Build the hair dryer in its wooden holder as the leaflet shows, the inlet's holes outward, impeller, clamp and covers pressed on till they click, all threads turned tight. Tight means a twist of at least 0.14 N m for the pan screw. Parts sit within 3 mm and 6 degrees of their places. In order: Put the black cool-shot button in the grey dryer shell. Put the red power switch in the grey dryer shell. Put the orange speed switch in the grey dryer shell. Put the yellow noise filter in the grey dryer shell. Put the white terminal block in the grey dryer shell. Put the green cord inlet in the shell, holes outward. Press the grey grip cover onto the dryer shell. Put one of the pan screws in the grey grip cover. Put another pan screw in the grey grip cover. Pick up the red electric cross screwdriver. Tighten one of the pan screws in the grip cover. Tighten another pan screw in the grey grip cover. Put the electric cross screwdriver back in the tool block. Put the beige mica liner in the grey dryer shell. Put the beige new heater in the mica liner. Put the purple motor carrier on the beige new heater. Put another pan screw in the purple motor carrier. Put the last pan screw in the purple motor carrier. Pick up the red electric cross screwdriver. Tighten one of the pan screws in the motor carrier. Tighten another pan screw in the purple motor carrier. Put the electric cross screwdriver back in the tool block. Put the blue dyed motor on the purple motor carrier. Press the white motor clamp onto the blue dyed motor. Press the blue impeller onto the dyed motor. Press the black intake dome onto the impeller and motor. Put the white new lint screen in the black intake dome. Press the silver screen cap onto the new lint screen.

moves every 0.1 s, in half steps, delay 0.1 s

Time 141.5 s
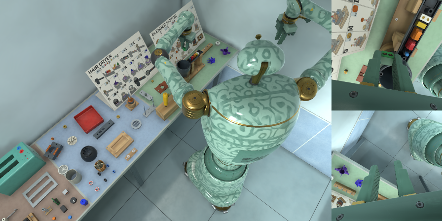C559 R643720483500600500512500401025e703688448 L526761517500600500583500445019e488713456

B514502458
B510501471
B505501487
hold
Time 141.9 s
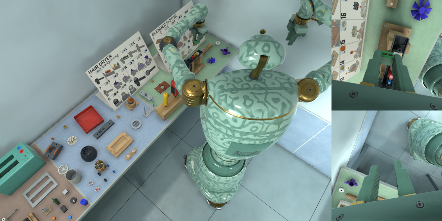C559 R655720481500600500499500400025e710688438 L543761530500600500575500434019e498713474

hold
hold
hold
hold
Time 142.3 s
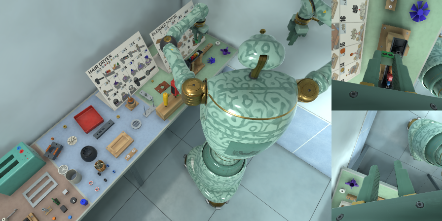C559 R655720481500600500498500400025e710688438 L543761530500600500575500434019e498713474

hold
L500510498
L502522500
L502528500
